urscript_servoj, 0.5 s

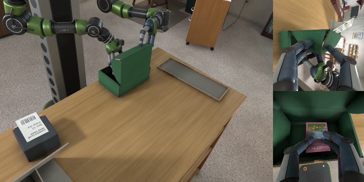R joints -44 -18 113 0 -47 115, 426 -1 66, 69 -15 -71, -2 -98 19, 23, tips 0 -20 145, 12 19 146, -12 19 146. L joints 14 -6 103 97 -92 85, 476 88 185, 30 -79 -53, -7 -57 82, 36, tips 0 30 146, 12 -24 147, -12 -23 146. Torso joints 710. Base. Camera 1033 -637 746, -45 58 -68, 73 68 9
servoj([-0.7650, -0.3087, 1.9747, 0.0001, -0.8240, 2.0059]) # right
rq_move(209) # right
set_thumb([0.000, -0.020, 0.145]) # right
set_index([0.012, 0.019, 0.146]) # right
set_middle([-0.012, 0.019, 0.146]) # right
servoj([0.2478, -0.0968, 1.8055, 1.6975, -1.6102, 1.4887]) # left
rq_move(182) # left
set_thumb([0.000, 0.030, 0.146]) # left
set_index([0.012, -0.024, 0.147]) # left
set_middle([-0.012, -0.023, 0.146]) # left
set_torso([0.710])
set_base([0.000, 0.000, 0.0000])

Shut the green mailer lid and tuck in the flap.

servoj([-0.7598, -0.3008, 1.9431, 0.0079, -0.8276, 2.0008]) # right
rq_move(168) # right
set_thumb([0.000, -0.039, 0.149]) # right
set_index([0.012, 0.020, 0.146]) # right
set_middle([-0.012, 0.022, 0.148]) # right
servoj([0.0927, -0.2116, 2.2066, 1.1144, -1.3547, 1.8608]) # left
rq_move(175) # left
set_thumb([0.000, 0.029, 0.145]) # left
set_index([0.012, -0.028, 0.147]) # left
set_middle([-0.012, -0.028, 0.146]) # left
set_torso([0.708])
